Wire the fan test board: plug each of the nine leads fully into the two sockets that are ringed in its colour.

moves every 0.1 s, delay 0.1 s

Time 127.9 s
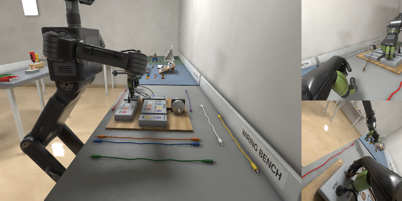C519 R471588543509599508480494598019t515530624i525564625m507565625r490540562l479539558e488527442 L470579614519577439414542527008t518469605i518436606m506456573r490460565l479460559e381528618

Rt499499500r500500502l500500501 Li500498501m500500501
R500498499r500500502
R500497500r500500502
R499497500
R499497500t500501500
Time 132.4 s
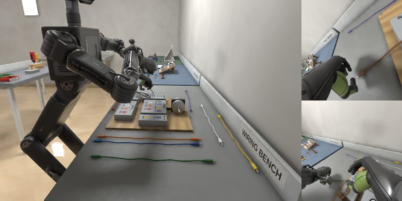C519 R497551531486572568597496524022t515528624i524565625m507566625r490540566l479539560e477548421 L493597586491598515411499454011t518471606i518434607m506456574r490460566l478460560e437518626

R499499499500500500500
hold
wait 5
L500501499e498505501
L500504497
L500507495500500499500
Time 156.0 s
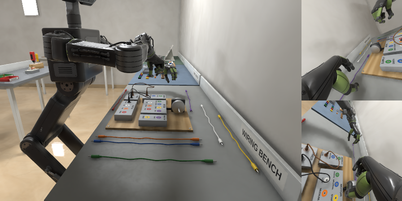C519 R509555505510599495553499585019t516522607i517570608m506544575r490540566l479539559e484518412 L539575577518587454441547566039t515480624i523428626m506425625r490459566l479461560e446530621

R520508468501510500500t500497499i500498499 L497491473497495506500t500496500i500505500m500505500
R520508468501510500500t500497499i501495498m500500498r500500498l500500498 L498491473496495505500t500497500m500504500
R520507469501510500500t500499500i500498500m501500500r499500500l501500500e490501482 L498492473496495505500t501500500i500501500m500501500
R520507469501510501500l500500501 L497492473497495506500t501494499i500503499m500504499r500500499l500500499
R520507468501509501500t500504500m500500501r500500501l500500501 L498491473497494505500t500497500i500501500m500501500l500499500
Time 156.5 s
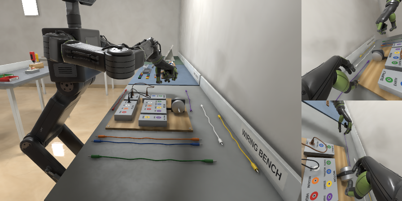C519 R521560488508600495568498573014t517525606i517566607m506544574r490540566l479539559e478520400 L538571562513586450430543557026t515474624i523434626m506434625r490459566l479461560e445528622

R520507468501509500500t500502499i500497499 L498491472497494505500t500494499i500504499m500502499l500500499
R520508468501510500500t500506498i501493497m500500497r500500497l501500498 L497491472497495506500t499501500i500499500m500499500l500500501
R520508469500510501500t500501500i500498499m499500500r500500499l501500500 L497491472497495506500r500500501e509492498
R520508469500510501500t500500501i499502501m500500501r500500501 L498492473497495505500
R520507469501510500500i499504502r500500501l500500501 L498492473497495505500
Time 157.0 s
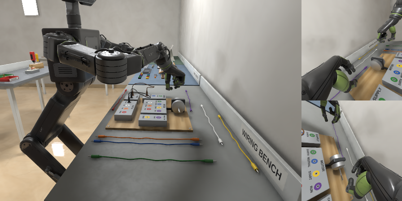C519 R532565471505600495581498559008t517530605i518562606m506543573r490540565l479539559e473522392 L537567547509584447420538547022t515471624i523435625m506435625r490459566l478461560e449525621

R520507469501509500500 L497492473497494506500
R519508468501509500500 L497491472497494506500
R519508468501510500500 L497491472497495506500
R520508469501510500500e497501497 L497492473496495506500
R520508469501510500500e499498498 L497492473496494505500
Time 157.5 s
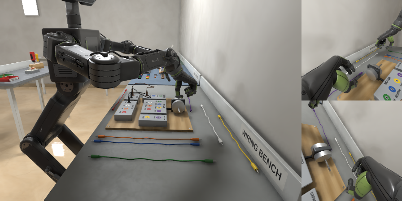C519 R544570454504600497590498543011t517528606i517565608m506543574r490540566l479539559e469525388 L536563532506582443412532537023t515472624i523434625m506435625r490459566l478461560e455521619

R520509470501510500500e499501499 L497492473497494505500e515497491
R519510469500510500500 L497492473497494506500e516499490
R519510470500509500500 L498491473497494506500e516503489
R519511470501509501500 L498492473497495506500e515510488
R519511470501510500500 L498491474496495505500e515510487
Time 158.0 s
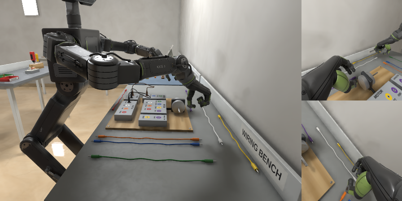C519 R555576438502600497596499526011t517528606i517565608m506543574r490540566l479539559e468525388 L535559518504579439406524525023t515472624i523434625m506435625r490459566l478461560e463521614

R519512471501510500500 L497492474496494505500e516509485
R518514471501510500500 L497492474497494506500e517507484
R519514471501510500500 L497491473497494506500e518507482
R518516472500509500500 L497492473497495505500e518506481
R516518475500509500500 L497493474497495505500
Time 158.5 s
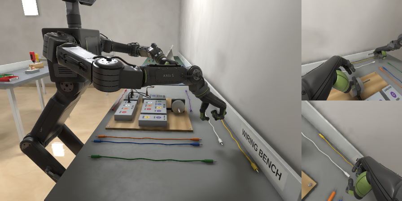C519 R566584422500600499600500508011t517528606i517565608m506543574r490540566l479539559e470528391 L534555503502576435402515514023t515472624i523434625m506435625r490459566l478461560e471525606

R515519477500509500500 L498492475497495505500
R511519482500507500500 L497492475497495505500
R507518489500505500500 L497493477497495505500
R502513495 L497494483498496504500
R500507499500501499500 L498496489499498503500
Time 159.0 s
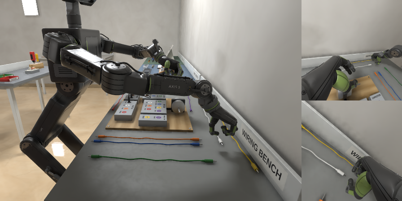C519 R573595412499600500600501495011t517528606i517565608m506543574r490540566l479539559e474532398 L533551489502572431400506504023t515472624i523434625m506435625r490459566l478461560e480528596

L498497495499499501500
hold
hold
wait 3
L499500501
R499498501
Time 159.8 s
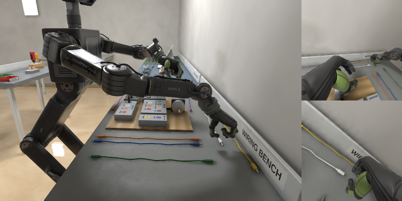C519 R573596412500600500600500495011t517528606i517565608m506543574r490540566l479539559e474533399 L533551487501572430400504502023t515472624i523434625m506435625r490459566l478461560e482529593

L499500501
hold
L499499501
hold
R499500502
R499502504
R499505507
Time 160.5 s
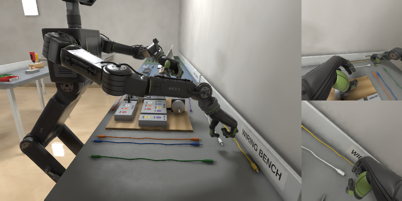C519 R573596412500600500600500495011t517528606i517565608m506543574r490540566l479539559e475533399 L533551487501572430400504502023t515472624i523434625m506435625r490459566l478461560e481529593

R500508509
R501510511
R501511510
R500511507
R499510504
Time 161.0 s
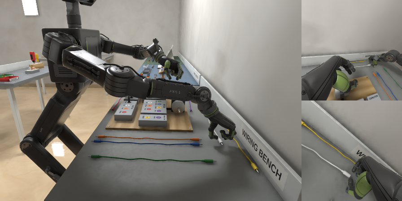C519 R574602417500600500600500495011t517528606i517565608m506543574r490540566l479539559e476536403 L533551487501572430400504502023t515472624i523434625m506435625r490459566l478461560e481529593

R499507502
R499504501
hold
hold
R498499500
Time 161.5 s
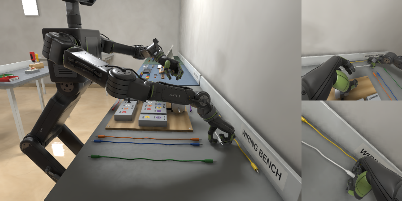C519 R574606418500600500600500495011t517528606i517565608m506543574r490540566l479539559e477538406 L533551487501572430400504502023t515472624i523434625m506435625r490459566l478461560e481529593

hold
hold
R499498500t501505500i501495500
hold
Rt500504500i500495500
Rt500502500i501495500
